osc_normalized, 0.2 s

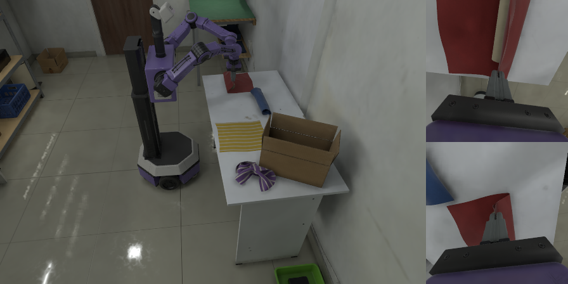R 521 21 95, 0 0 -100, -100 1 0, 2. L 522 205 94, -1 0 -100, -100 1 1, 2. Base. Camera 240 -1696 1102, 6 73 -68, 100 -9 -1

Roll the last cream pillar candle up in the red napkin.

[0.089, 0.003, -0.041, 0.000, 0.000, 0.000, 0.98, 0.093, 0.000, -0.048, 0.000, 0.000, 0.000, 0.90, 0.000, 0.000, 0.000]
